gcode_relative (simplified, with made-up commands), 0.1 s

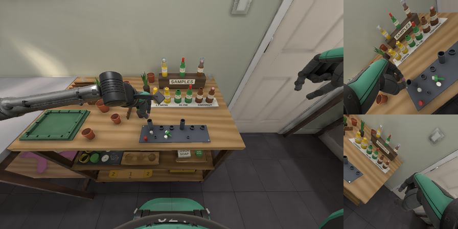R 391 -369 272, 0 0 -100, 98 18 0, 10, tips 15 29 125, 15 65 125, 6 43 74, -10 40 66, -21 39 59. L 449 102 109, 0 0 -100, -99 17 0, 2, tips 15 -35 124, 16 -61 125, 7 -44 67, -10 -41 60, -21 -40 54. Base. Head 0 42. Camera 132 0 464, 66 0 -75, 0 -100 0

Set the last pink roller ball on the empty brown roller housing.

T1 G91 G1 X0.0 Y0.0 Z0.0 A0.0 B0.0 C0.0 S10.3
T2 G91 G1 X13.4 Y-17.5 Z6.5 A0.1 B-0.2 C-0.5 S0.0
